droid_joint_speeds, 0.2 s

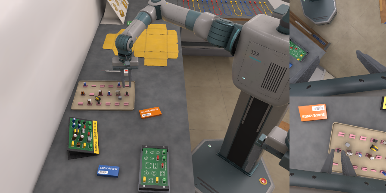R joints 109 103 -118 120 -98 84 -27, 341 -586 96, 0 1 -100, 71 -70 -1, 23. L joints 115 43 -95 105 111 -97 63, 558 225 362, 0 0 -100, 0 100 0, 128. Torso joints 697. Base. Camera 1044 204 992, -53 -50 -68, -69 73 1

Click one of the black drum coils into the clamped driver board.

[-0.12, -0.02, -0.22, -0.10, -0.12, -0.33, 0.01, 0.82, 0.00, 0.00, 0.00, 0.00, 0.00, 0.00, 0.00, 0.00, 0.000, 0.000, 0.000, 0.00]
